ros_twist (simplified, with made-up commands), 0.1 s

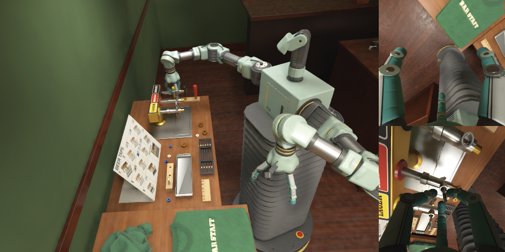R 401 -627 247, -5 4 -100, -88 46 6, 22, tips 0 -19 146, 17 9 147, -17 9 147. L 334 358 451, 0 0 -100, 84 -54 0, 142, tips 0 82 147, 71 -41 147, -71 -41 147. Base. Camera 758 808 1204, -22 -73 -65, -93 35 -8

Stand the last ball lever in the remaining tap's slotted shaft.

right_twist: {linear: {x: 0.000, y: 0.000, z: 0.000}, angular: {x: 0.00, y: 0.00, z: 0.00}}
right_gripper: {position: 0.022}
right_thumb: {thumb_x: 0.000, thumb_y: 0.000, thumb_z: 0.000}
right_index: {index_x: 0.000, index_y: 0.000, index_z: 0.000}
right_middle: {middle_x: 0.000, middle_y: 0.000, middle_z: 0.000}
left_twist: {linear: {x: 0.000, y: 0.000, z: 0.000}, angular: {x: 0.00, y: 0.00, z: 0.00}}
left_gripper: {position: 0.142}
left_thumb: {thumb_x: 0.000, thumb_y: 0.000, thumb_z: 0.000}
left_index: {index_x: 0.000, index_y: 0.000, index_z: 0.000}
left_middle: {middle_x: 0.000, middle_y: 0.000, middle_z: 0.000}
cmd_vel: {linear: {x: 0.000, y: 0.000}, angular: {z: 0.00}}
